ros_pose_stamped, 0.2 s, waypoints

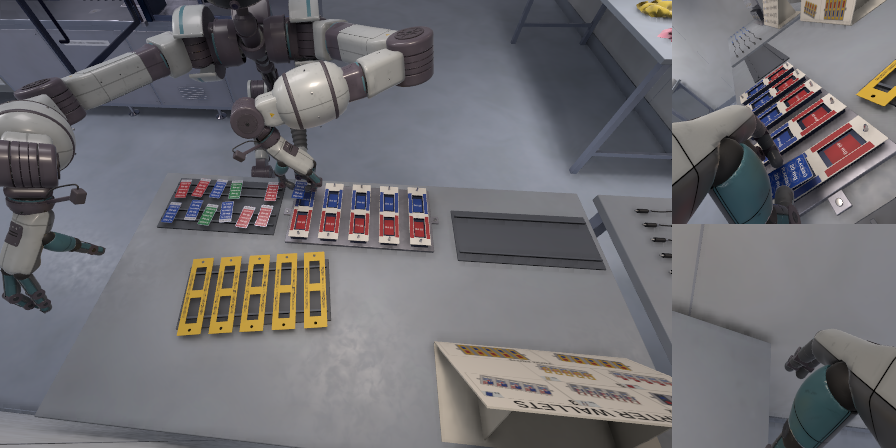R 948 -357 160, 0 0 -100, 86 -51 0, 119, tips 21 -14 152, 30 130 154, 6 130 155. L 662 136 61, 1 -2 -100, -23 -97 2, 14, tips 25 -34 133, 26 -82 135, 9 -54 81. Base. Camera 1284 214 761, -57 2 -82, 8 100 -3
right_pose: {position: {x: 0.9484, y: -0.3568, z: 0.1598}, orientation: {x: -0.868, y: -0.497, z: 0.002, w: 0.001}}
right_gripper: {position: 0.1190}
right_thumb: {thumb_x: 0.0213, thumb_y: -0.0137, thumb_z: 0.1519}
right_index: {index_x: 0.0299, index_y: 0.1296, index_z: 0.1536}
right_middle: {middle_x: 0.0057, middle_y: 0.1303, middle_z: 0.1545}
left_pose: {position: {x: 0.6618, y: 0.1358, z: 0.0606}, orientation: {x: 0.993, y: -0.117, z: 0.004, w: 0.010}}
left_gripper: {position: 0.0144}
left_thumb: {thumb_x: 0.0245, thumb_y: -0.0336, thumb_z: 0.1329}
left_index: {index_x: 0.0257, index_y: -0.0823, index_z: 0.1350}
left_middle: {middle_x: 0.0089, middle_y: -0.0544, middle_z: 0.0813}
base: {forward: 0.0000, left: 0.0000, turn_left: 0.000}

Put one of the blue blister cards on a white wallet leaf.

right_pose: {position: {x: 0.9490, y: -0.3557, z: 0.1602}, orientation: {x: -0.865, y: -0.501, z: 0.002, w: 0.000}}
right_thumb: {thumb_x: 0.0212, thumb_y: -0.0135, thumb_z: 0.1519}
right_index: {index_x: 0.0300, index_y: 0.1295, index_z: 0.1536}
right_middle: {middle_x: 0.0057, middle_y: 0.1302, middle_z: 0.1545}
left_pose: {position: {x: 0.6636, y: 0.1469, z: 0.0438}, orientation: {x: 0.996, y: -0.086, z: -0.002, w: 0.003}}
left_gripper: {position: 0.0000}
left_thumb: {thumb_x: 0.0249, thumb_y: -0.0362, thumb_z: 0.1316}
left_index: {index_x: 0.0261, index_y: -0.0783, index_z: 0.1337}
left_middle: {middle_x: 0.0089, middle_y: -0.0545, middle_z: 0.0813}
base: {forward: 0.0002, left: -0.0004, turn_left: 0.000}
